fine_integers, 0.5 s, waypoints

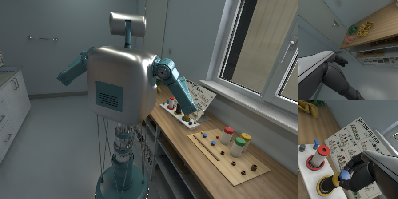R 469 -302 173, -1 0 -100, 97 -24 -1, 25, tips 15 27 125, 23 68 125, 7 67 125. L 329 482 281, 0 0 -100, -100 0 0, 96, tips 15 12 123, 21 -106 124, 4 -106 125. Base. Camera -800 -471 741, 85 31 -43, 38 -92 8
46904,-30165,17310,-24696,-19264,113,2519,1519,2734,12457,2344,6799,12491,664,6707,12543,32883,48208,28131,22213,-22216,1,9600,1514,1196,12310,2121,-10564,12425,411,-10618,12530,0,0,0

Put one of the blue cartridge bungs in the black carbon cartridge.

46789,-30064,15550,-24703,-19273,491,1017,1544,3785,12226,2311,6450,12394,647,6090,12353,32895,48232,28146,22208,-22215,-4,9600,1514,1196,12310,2121,-10564,12425,411,-10618,12530,-8,-11,0
